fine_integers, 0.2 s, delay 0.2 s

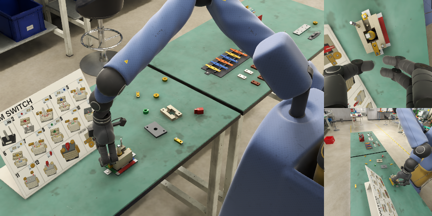R 603 265 78, 6 1 -100, -94 33 -5, 15, tips 0 -20 159, 15 19 161, -15 16 159. Base. Camera -404 939 1236, 57 -54 -62, -69 -72 0
60312,26498,7755,-17896,25173,-441,1524,0,-2021,15892,1517,1925,16084,-1517,1580,15881,0,0,0

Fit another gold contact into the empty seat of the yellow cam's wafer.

63456,21973,10998,-15701,26610,-477,1688,0,-2066,15866,1517,1957,16059,-1517,1818,15985,-2,-2,3
